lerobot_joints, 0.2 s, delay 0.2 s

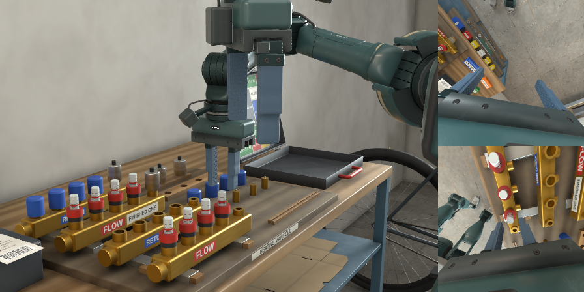R joints 114 51 -115 109 -78 79 9, 436 -232 152, 1 0 -100, 71 -70 1, 33. L joints 134 33 -119 74 -55 98 -146, 504 230 362, 0 0 -100, 0 100 0, 110. Torso joints 421. Base. Camera 660 817 480, -20 -95 -24, -98 20 0
{"right_j1.pos": 113.8, "right_j2.pos": 51.0, "right_j3.pos": -115.4, "right_j4.pos": 109.3, "right_j5.pos": -78.5, "right_j6.pos": 79.3, "right_j7.pos": 8.6, "right_grip.pos": 30, "left_j1.pos": 133.9, "left_j2.pos": 32.9, "left_j3.pos": -118.9, "left_j4.pos": 74.1, "left_j5.pos": -55.2, "left_j6.pos": 98.2, "left_j7.pos": -145.6, "left_grip.pos": 100, "t1.pos": 420.8, "forward.pos": 0.0, "left.pos": 0.0, "turn_left.pos": 0.0}

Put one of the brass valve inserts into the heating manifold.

{"right_j1.pos": 117.0, "right_j2.pos": 62.0, "right_j3.pos": -118.5, "right_j4.pos": 111.2, "right_j5.pos": -80.3, "right_j6.pos": 81.9, "right_j7.pos": 0.2, "right_grip.pos": 30, "left_j1.pos": 133.9, "left_j2.pos": 32.9, "left_j3.pos": -118.9, "left_j4.pos": 74.1, "left_j5.pos": -55.2, "left_j6.pos": 98.2, "left_j7.pos": -145.6, "left_grip.pos": 100, "t1.pos": 420.7, "forward.pos": 0.0, "left.pos": 0.0, "turn_left.pos": 0.0}
